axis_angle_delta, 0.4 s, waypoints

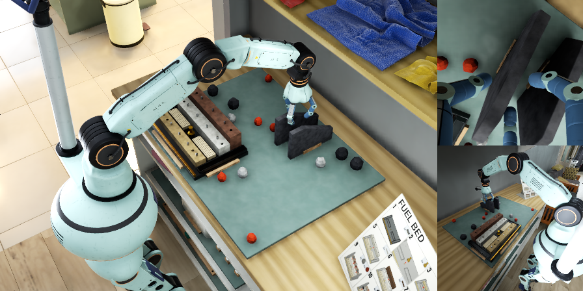R 649 -64 120, 0 0 -100, 0 -100 0, 54, tips 0 -35 147, 30 18 146, -30 17 147. Base. Camera -273 -1142 1436, 34 61 -72, 85 -53 -5

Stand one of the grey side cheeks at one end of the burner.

position: 0.0 0.0 -1.8; rotation: -0.12 -0.98 0.14 0.1; gripper: 4.6; thumb: 0.0 0.3 0.0; index: -0.4 -0.2 0.0; middle: 0.4 -0.2 0.0
base: 0.0 0.0 0.0
